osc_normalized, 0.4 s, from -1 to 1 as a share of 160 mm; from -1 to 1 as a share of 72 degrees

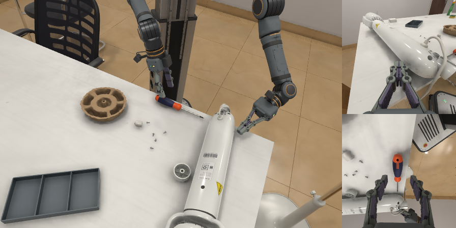R 286 -161 81, 24 24 -94, -71 71 0, 59. L 524 57 47, 32 -88 -34, -94 -34 0, 0. Camera 916 -405 683, -61 27 -74, 32 95 9

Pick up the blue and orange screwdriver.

[0.043, 0.025, -0.262, 0.006, -0.003, 0.000, -0.12, 0.000, 0.000, 0.000, 0.000, 0.000, 0.000, 0.99]
